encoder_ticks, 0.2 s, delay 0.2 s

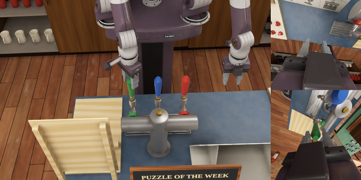R joints -15 9 31 105 0 35 -112, 386 -99 370, -1 0 -100, 79 61 -1, 42. L joints 23 9 42 103 -1 26 -23, 352 316 317, -1 0 -100, -1 -100 0, 44. Torso joints 850. Base. Camera 1235 -33 1326, -64 -4 -76, 0 100 -5
1872,2156,2402,3242,2045,2444,777,42,2312,2152,2530,3221,2042,2339,1782,44,850,0,0,2048

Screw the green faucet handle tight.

1871,2156,2402,3242,2045,2443,239,42,2312,2152,2530,3222,2042,2339,1782,44,850,0,0,2048
